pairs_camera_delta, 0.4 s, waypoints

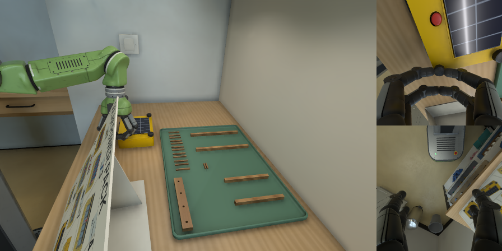R -458 112 124, -5 87 49, 68 -33 65, 126, tips 18 -74 147, 18 74 147, -18 74 147, -18 -74 147. L -239 47 694, -6 94 34, 99 9 -7, 15, tips 18 15 130, 18 -16 130, -18 -7 126, -18 7 126. Base. Camera 1237, 5 -87 -49

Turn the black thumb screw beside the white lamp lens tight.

R: position x=+0 y=+0 z=+0 rotation rx=-0.1 ry=-0.1 rz=+0.1 ring ring_x=+0 ring_y=+0 ring_z=+0 | L: position x=-1 y=+0 z=+1 rotation rx=-0.2 ry=+0.4 rz=+0.3 grip=+1 thumb thumb_x=+0 thumb_y=+1 thumb_z=+0 index index_x=+0 index_y=-1 index_z=+0 middle middle_x=+0 middle_y=-1 middle_z=+0 ring ring_x=+0 ring_y=+1 ring_z=+0 | base forward=+0 left=+0 turn_left=+0.0
